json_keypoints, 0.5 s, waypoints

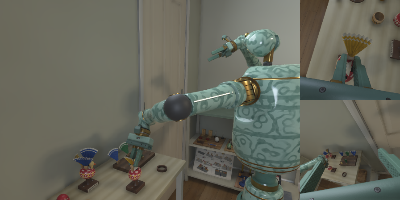R 420 -89 570, 52 75 -41, 67 -66 -34, 110. L 308 593 126, -20 52 -83, 93 36 0, 14. Base. Camera -371 1037 585, 76 -61 -22, -62 -78 -1
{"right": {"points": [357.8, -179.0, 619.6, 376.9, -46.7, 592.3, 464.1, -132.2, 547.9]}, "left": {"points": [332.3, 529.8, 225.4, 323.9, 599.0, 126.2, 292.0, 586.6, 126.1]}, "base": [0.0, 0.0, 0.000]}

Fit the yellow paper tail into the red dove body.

{"right": {"points": [357.4, -178.5, 619.4, 376.6, -46.2, 592.3, 463.9, -131.8, 548.1]}, "left": {"points": [331.9, 530.4, 213.2, 317.0, 596.9, 114.0, 298.3, 589.7, 114.0]}, "base": [0.0, -0.3, 0.000]}
